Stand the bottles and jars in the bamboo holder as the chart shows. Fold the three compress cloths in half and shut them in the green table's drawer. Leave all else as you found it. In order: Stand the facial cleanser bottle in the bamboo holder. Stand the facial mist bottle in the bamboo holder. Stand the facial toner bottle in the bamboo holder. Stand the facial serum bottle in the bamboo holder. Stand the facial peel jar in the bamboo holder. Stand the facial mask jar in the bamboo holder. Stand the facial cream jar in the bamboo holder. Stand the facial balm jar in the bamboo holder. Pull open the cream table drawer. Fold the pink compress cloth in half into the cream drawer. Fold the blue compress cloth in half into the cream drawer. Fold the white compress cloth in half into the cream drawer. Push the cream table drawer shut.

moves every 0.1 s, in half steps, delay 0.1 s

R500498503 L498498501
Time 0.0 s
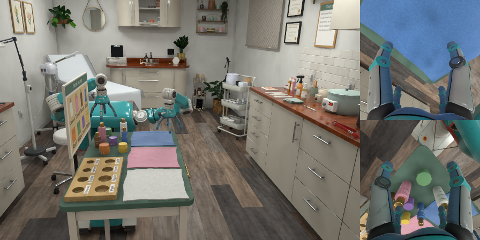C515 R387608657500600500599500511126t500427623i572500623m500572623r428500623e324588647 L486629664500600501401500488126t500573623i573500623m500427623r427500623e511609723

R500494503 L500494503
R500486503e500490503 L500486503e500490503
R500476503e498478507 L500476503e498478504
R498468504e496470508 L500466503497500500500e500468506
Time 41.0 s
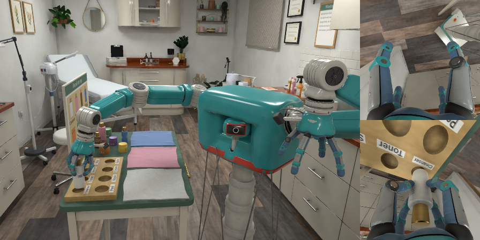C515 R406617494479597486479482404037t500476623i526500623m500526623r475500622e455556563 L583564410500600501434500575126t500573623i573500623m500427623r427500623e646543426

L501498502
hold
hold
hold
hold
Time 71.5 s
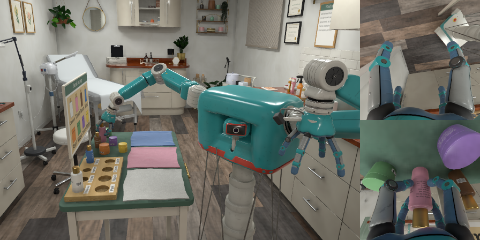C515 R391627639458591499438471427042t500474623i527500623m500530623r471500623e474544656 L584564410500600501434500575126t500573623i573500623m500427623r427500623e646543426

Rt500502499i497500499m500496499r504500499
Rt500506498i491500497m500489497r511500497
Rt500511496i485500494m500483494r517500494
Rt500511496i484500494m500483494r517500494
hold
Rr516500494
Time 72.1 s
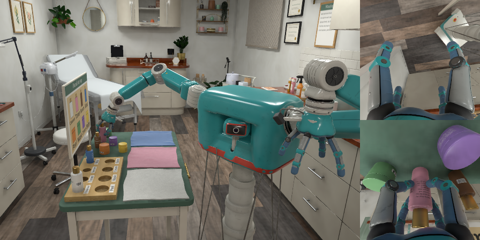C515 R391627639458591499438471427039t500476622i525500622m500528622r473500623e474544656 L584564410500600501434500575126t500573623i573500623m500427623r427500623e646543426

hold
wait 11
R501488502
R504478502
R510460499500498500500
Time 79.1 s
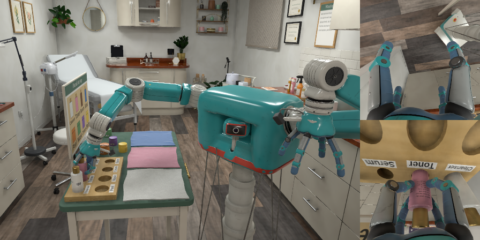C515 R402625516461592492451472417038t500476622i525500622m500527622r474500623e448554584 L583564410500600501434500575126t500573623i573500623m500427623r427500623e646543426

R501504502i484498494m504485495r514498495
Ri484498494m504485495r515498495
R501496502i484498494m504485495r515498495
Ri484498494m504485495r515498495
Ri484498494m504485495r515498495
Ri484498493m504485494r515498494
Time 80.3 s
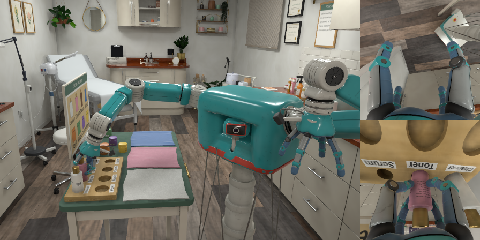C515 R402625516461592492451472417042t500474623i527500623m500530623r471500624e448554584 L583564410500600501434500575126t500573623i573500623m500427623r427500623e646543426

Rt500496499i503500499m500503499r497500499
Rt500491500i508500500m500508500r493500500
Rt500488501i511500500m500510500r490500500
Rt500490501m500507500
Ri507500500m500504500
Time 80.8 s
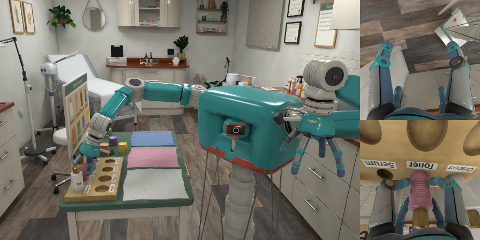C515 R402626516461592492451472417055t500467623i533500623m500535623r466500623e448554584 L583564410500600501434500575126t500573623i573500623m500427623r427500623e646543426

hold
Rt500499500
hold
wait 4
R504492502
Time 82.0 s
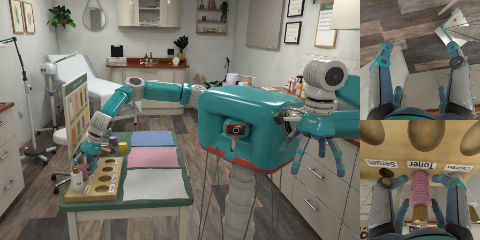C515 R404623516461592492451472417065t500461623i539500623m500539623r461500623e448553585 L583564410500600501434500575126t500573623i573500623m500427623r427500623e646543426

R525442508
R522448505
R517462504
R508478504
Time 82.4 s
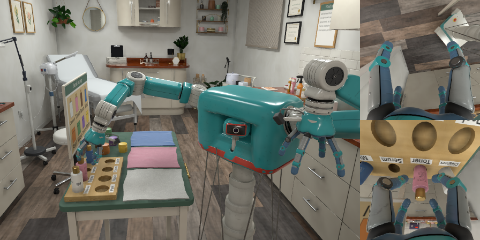C515 R409611517461592492451472418065t500461623i539500623m500539623r461500623e448546589 L583564410500600501434500575126t500573623i573500623m500427623r427500623e646543426

R504490502
hold
hold
hold
R503494510t500502500i497500500m500497500r503500500
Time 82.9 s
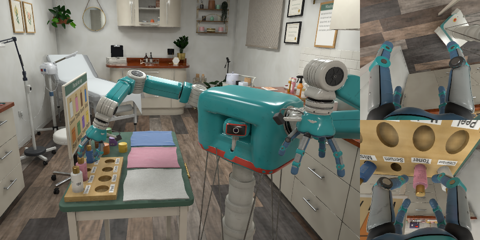C515 R409609517461592492451472417065t500461623i539500623m500539623r461500623e449545590 L583564410500600501434500575126t500573623i573500623m500427623r427500623e646543426

R508492519t500506499i492500499m500492499r509500499
R515486537t500502500i498500500m500498500r503500500
R521482550t500507499i491500499m500491499r509500498e503478550
R527478566498502501500t500499501i502500501m500502501r497500501
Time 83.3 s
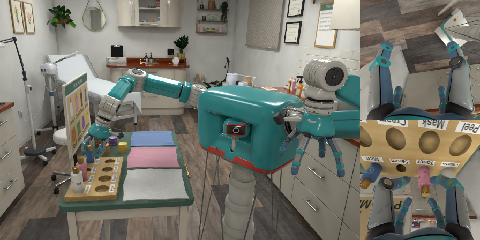C515 R412607524461592492451472417056t500465623i535500623m500534623r466500623e449542597 L583564410500600501434500575126t500573623i573500623m500427623r427500623e646543426

R531476578500502503500r497500500
R529476585500502503500
R522480586t500498500
R512488586500502500500r499500500
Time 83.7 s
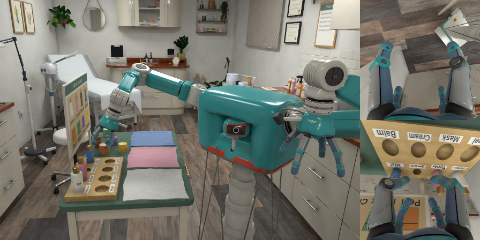C515 R418603539459591492450470418059t500464624i536500623m500536623r464500623e450539610 L583564410500600501434500575126t500573623i573500623m500427623r427500623e646543426

R502492587501504502500
R492498587
R484502589500502503500
R478504589
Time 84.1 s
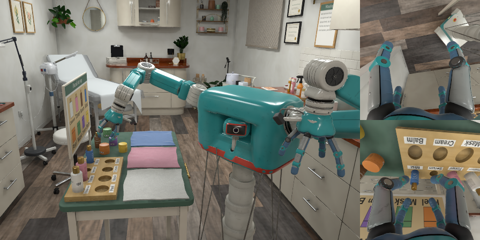C515 R417602558458591493449470419060t500463623i537500623m500536623r463500623e456539628 L583564410500600501434500575126t500573623i573500623m500427623r427500623e646543426

R478504589498502501500
R480504588
R478504589501502502500
R478504589500504503500
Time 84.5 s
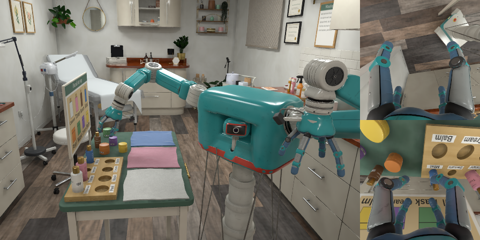C515 R412604579457590493449469420060t500463623i537500623m500536623r463500623e466541646 L583564410500600501434500575126t500573623i573500623m500427623r427500623e646543426

R479504590
R479504590500502503500
R478504589
R477506587500502503500
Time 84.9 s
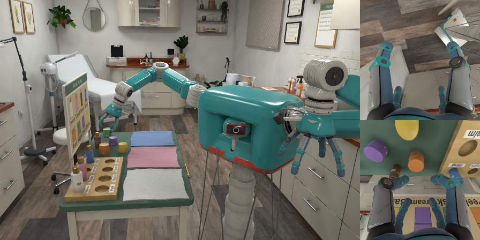C515 R408605596455589493448468421060t500463623i537500623m500536623r463500623e474541654 L584564410500600501434500575126t500573623i573500623m500427623r427500623e646543426

R477510585e534508529
R474516574e522510520
R474522559498502501500
R474532537
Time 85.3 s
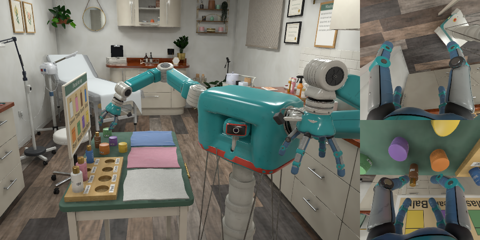C515 R402609614454589493447467422060t500463623i537500623m500536623r463500623e481542661 L583564410500600501434500575126t500573623i573500623m500427623r427500623e646543426

R477538519
R481532505
R487522500
R494510500
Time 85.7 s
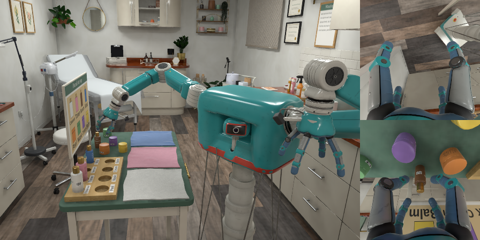C515 R398616617454588493447467422060t500463623i537500623m500536623r463500623e478542658 L583564410500600501434500575126t500573623i573500623m500427623r427500623e646543426

hold
hold
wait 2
R497504500
R493514498
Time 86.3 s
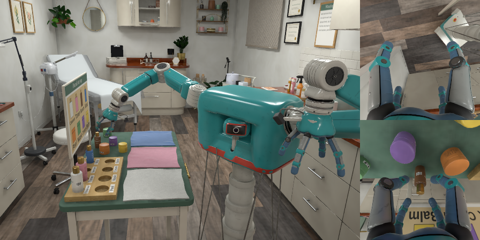C515 R397617617454588493447466422060t500463623i537500623m500536623r463500623e477543658 L584564410500600501434500575126t500573623i573500623m500427623r427500623e646543426

R485528497
R479538497
R477544498
R479542497
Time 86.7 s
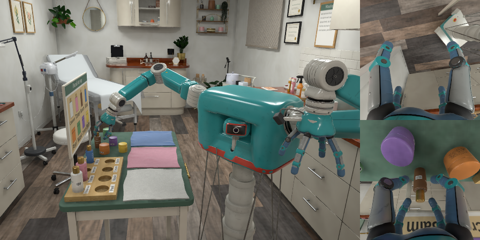C515 R394624616454588494447467422060t500463623i537500623m500536623r463500623e473543655 L583564410500600501434500575126t500573623i573500623m500427623r427500623e646543426

R485532497
R490520498
R494508500
hold
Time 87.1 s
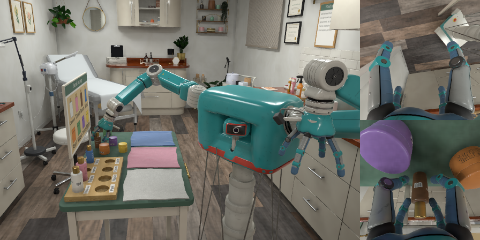C515 R390631615454588494447467422060t500463623i537500623m500536623r463500623e468545650 L583564410500600501434500575126t500573623i573500623m500427623r427500623e646543426

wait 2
Rt500506500i495500500m500494500r505500500
hold
Ri495500500
Rt500506500i494500500m500494500r505500500
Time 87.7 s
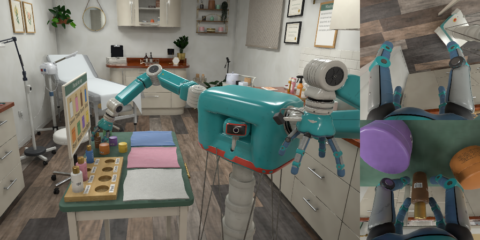C515 R390631615454588494447467422053t500467623i534500623m500533623r466500623e468545650 L583564410500600501434500575126t500573623i573500623m500427623r427500623e646543426

Rt500506500i494500500m500494500r504500500
Rt500506500i494500500m500494500r504500500
Rt500506500i494500500m500494500r504500501
Rt500506500i494500500m500494500r504500501
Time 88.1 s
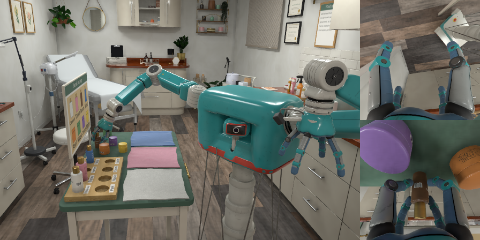C515 R390631615454588494447467422040t500474623i528500623m500527623r471500623e468545650 L583564410500600501434500575126t500573623i573500623m500427623r427500623e646543426

Rt500506500i494500500m500494500r505500500
Rt500501500i494500500m500499500r506500500
Ri494500499m500499499r506500499
Rt500504499i496500499m500494498r503500499
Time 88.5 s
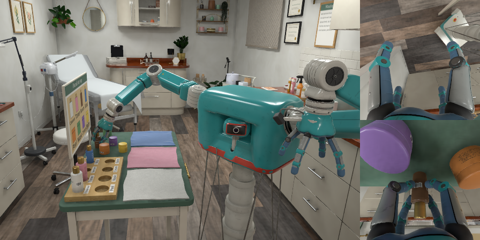C515 R390630615454588494447467422034t500477624i522500624m500525624r475500624e468545650 L584564410500600501434500575126t500573623i573500623m500427623r427500623e646543426

Rt500509497i490500496m500487495r509500496
Rt500514494i484500492m500481492r515500493
Rt500514494i482500491m500480491r518500492
Rr517500493
hold
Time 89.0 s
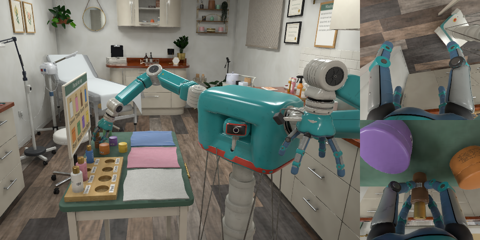C515 R390630615454588494447467422030t500479624i520500623m500523623r477500623e468545650 L584564410500600501434500575126t500573623i573500623m500427623r427500623e646543426

hold
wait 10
R503488500
R507476502
R513458500
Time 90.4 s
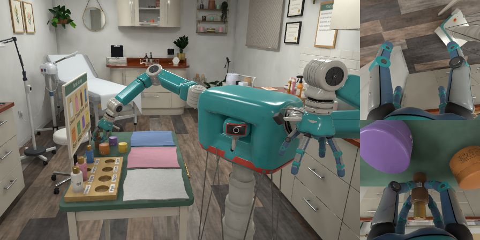C515 R391629615454588494447467422030t500479624i520500623m500522623r477500623e469544651 L583564410500600501434500575126t500573623i573500623m500427623r427500623e646543426

R522446495
R534436482
R546436464
R550448448
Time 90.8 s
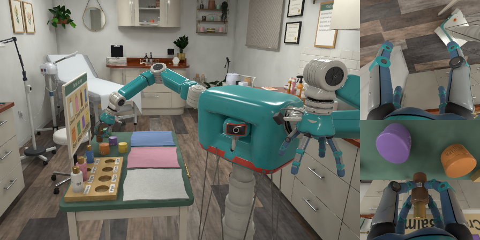C515 R395620613454588493447466422030t500479624i520500623m500522623r477500623e473543655 L583564410500600501434500575126t500573623i573500623m500427623r427500623e646543426

R550462435
R544478424
R539490415
R536496410
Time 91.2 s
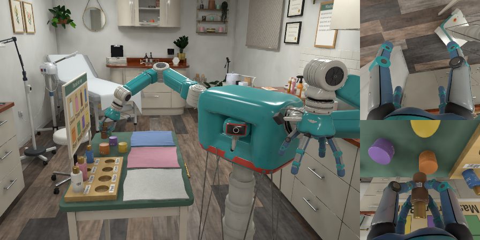C515 R406611598454588494447466422030t500479624i520500623m500522623r477500623e472542654 L584564410500600501434500575126t500573623i573500623m500427623r427500623e646543426

R536498410
R535498411
R532498408e453494435
R524500407
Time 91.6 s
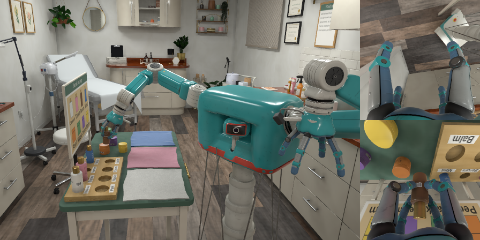C515 R413612578454588494447467422030t500479624i520500623m500522623r477500623e463541643 L583564410500600501434500575126t500573623i573500623m500427623r427500623e646543426

R517502405
R513506406
R507506405
R494508411t500514494m500482493
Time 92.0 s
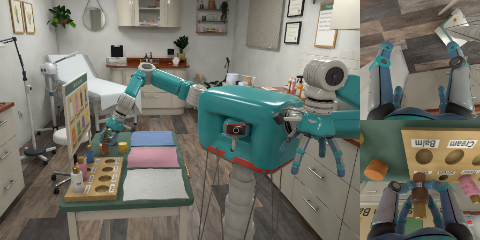C515 R416613560454588494447467422030t500479624i520500623m500522623r477500623e456541629 L583564410500600501434500575126t500573623i573500623m500427623r427500623e646543426

R477510420
R456514435500500500500e481508425
R439518449
R444524464
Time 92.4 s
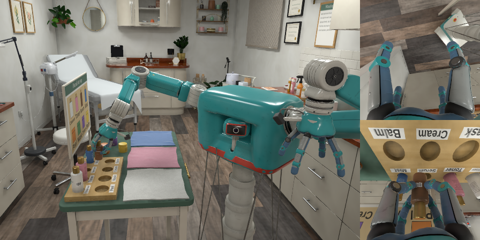C515 R411616542454589494447467422030t500479624i520500623m500523624r477500623e450543612 L583564410500600501434500575126t500573623i573500623m500427623r427500623e646543426

R459530477
R477528488
R491522495
R497510500
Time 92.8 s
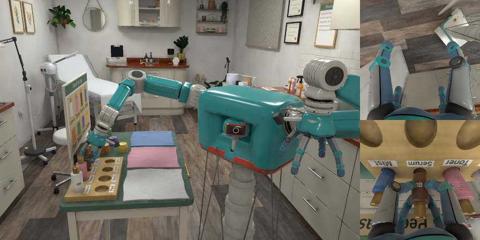C515 R401623536454589494447467422030t500479624i520500623m500523624r477500623e447549603 L583564410500600501434500575126t500573623i573500623m500427623r427500623e646543426

hold
hold
hold
hold
R501498502499500498500
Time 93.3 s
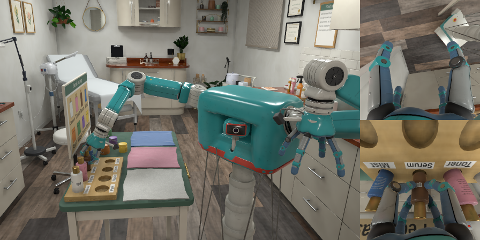C515 R401624536454588494447467422030t500479624i520500623m500523624r477500623e447549603 L583564410500600501434500575126t500573623i573500623m500427623r427500623e646543426

R498502501499500496500
R496506501500500494500
R498506501
R501506502
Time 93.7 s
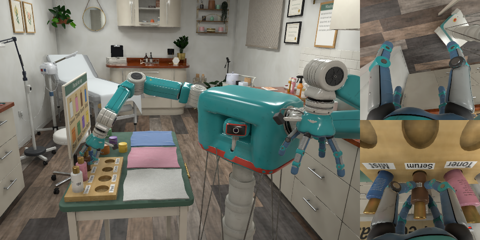C515 R400625536456590494446468422030t500479624i520500623m500523624r477500623e447550602 L583564410500600501434500575126t500573623i573500623m500427623r427500623e646543426

R501506502
R501506502
R501506502
R501506502
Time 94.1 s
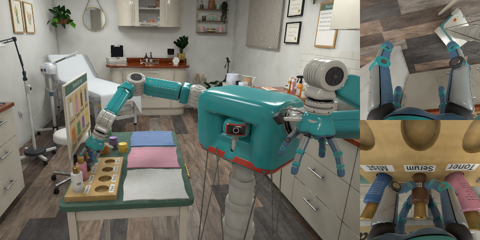C515 R400627536456590494446468422030t500479624i520500623m500523624r477500623e447551602 L583564410500600501434500575126t500573623i573500623m500427623r427500623e646543426

R501506502
R501506502
R502506499
R502504499
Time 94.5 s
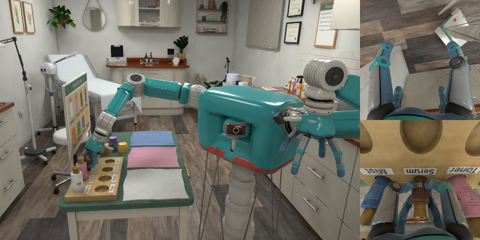C515 R400629537456590494446468422030t500479623i520500623m500523624r477500623e447552602 L583564410500600501434500575126t500573623i573500623m500427623r427500623e646543426

hold
R501496502
hold
hold
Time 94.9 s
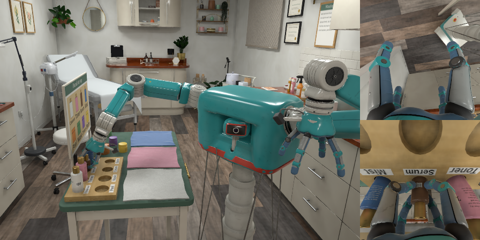C515 R400629536456590494446468422030t500479623i520500623m500523624r477500623e447552602 L583564410500600501434500575126t500573623i573500623m500427623r427500623e646543426

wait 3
R501498502t500507497i491500496m500491497r508500497
Rt500501500i499500500m500499500r501500500
Rt500498500i501500500m500501500r499500500
Rt500497500i503500500m500502500r498500500
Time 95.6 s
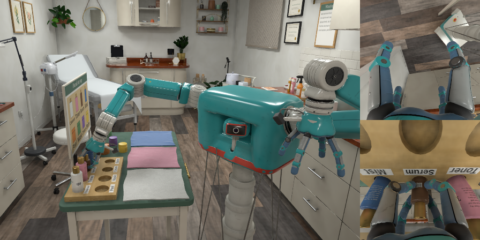C515 R400629536456590494446468422032t500478624i521500623m500524624r476500623e447552602 L583564410500600501434500575126t500573623i573500623m500427623r427500623e646543426

Rt500496500i504500500m500503500r497500500
Rt500492499i508500499m500507499r492500499
Rt500488500i513500500m500512499r488500500
Ri511500500m500509499r491500500
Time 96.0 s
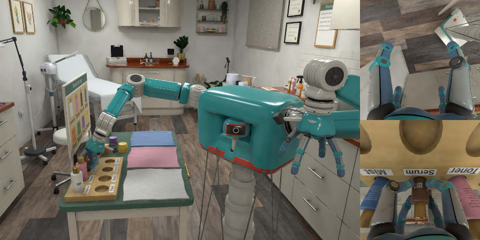C515 R400629536456590494446468422040t500474624i525500623m500527624r473500623e447552602 L583564410500600501434500575126t500573623i573500623m500427623r427500623e646543426

Rt500494500r495500500
Ri503500500
hold
hold
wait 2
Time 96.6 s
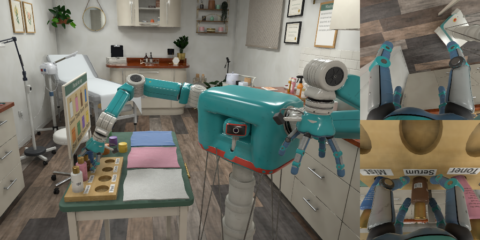C515 R400629536456590494446468422058t500464623i535500623m500536623r464500623e447552602 L583564410500600501434500575126t500573623i573500623m500427623r427500623e646543426

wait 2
R503492500
R507484502
R514470504
R522454505
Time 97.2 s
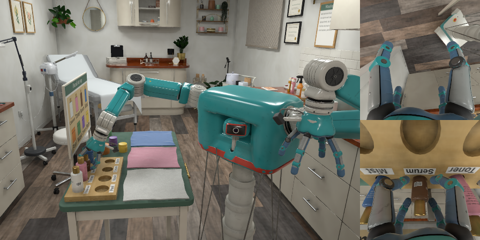C515 R402626537456590494446468422058t500464623i535500623m500536623r464500623e447550603 L583564410500600501434500575126t500573623i573500623m500427623r427500623e646543426

R527446504
R528444505
R525450505
R517462504
